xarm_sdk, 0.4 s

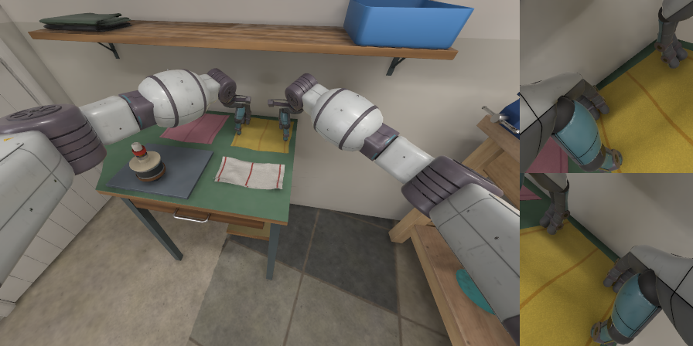R 978 -82 765, -1 0 -100, 100 6 -1, 69, tips 21 13 153, 30 103 155, 6 103 154. L 1015 109 766, 0 0 -100, -97 26 0, 69, tips 21 -13 153, 30 -103 154, 6 -103 154. Base. Head 2 46. Camera 256 3 1238, 69 2 -72, 3 -100 0
right.set_servo_cartesian([978.4, -82.0, 765.3, -179.6, -0.3, 93.2])
right.set_gripper_position(494)
right.move_thumb(20.9, 13.3, 153.2)
right.move_index(30.0, 102.8, 154.6)
right.move_middle(5.7, 102.9, 154.5)
left.set_servo_cartesian([1014.6, 108.7, 766.2, -179.8, 0.1, -105.0])
left.set_gripper_position(496)
left.move_thumb(21.3, -12.9, 153.0)
left.move_index(29.9, -102.6, 154.5)
left.move_middle(5.7, -102.7, 154.3)
base.move(0.0, 0.0, 0.0)
head.move(2.0, 46.0)

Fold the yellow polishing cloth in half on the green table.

right.set_servo_cartesian([978.6, -82.2, 761.9, -179.7, -0.3, 93.2])
right.set_gripper_position(496)
right.move_thumb(20.9, 13.1, 153.2)
right.move_index(29.9, 103.0, 154.6)
right.move_middle(5.8, 103.2, 154.5)
left.set_servo_cartesian([1014.8, 108.9, 762.7, -179.7, 0.2, -105.0])
left.set_gripper_position(497)
left.move_thumb(21.5, -13.3, 153.0)
left.move_index(29.9, -102.8, 154.5)
left.move_middle(5.7, -102.9, 154.3)
base.move(0.0, -0.1, 0.0)
